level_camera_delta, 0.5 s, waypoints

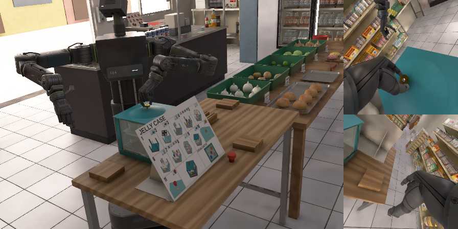R -473 535 1298, 0 100 0, 56 0 -83, 46, tips 12 -1 104, 13 79 106, 5 36 62, -8 33 55, -18 33 50. L -156 521 1461, 0 100 1, 82 0 57, 13, tips 13 -21 105, 12 -57 105, 6 -38 52, -8 -35 47, -18 -35 43. Base. Camera 763, -3 37 93, 100 8 0

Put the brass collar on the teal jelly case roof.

R500500500500500500501t500500500i500500500m500500500r500500500l500500500 L501511500500500500487t500497499i501503499m500500501r500500500l500501501 B500500500
